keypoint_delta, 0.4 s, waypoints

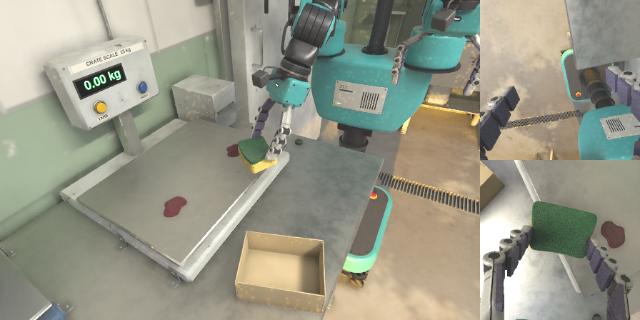R 31 359 528, -38 92 -13, -35 -1 94, 77. L 377 256 548, 0 100 0, -84 0 55, 116. Camera 514, -4 61 79, 100 6 0

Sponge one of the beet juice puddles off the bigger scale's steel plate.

R391511450534499490492500457 L500500500500500500500500500
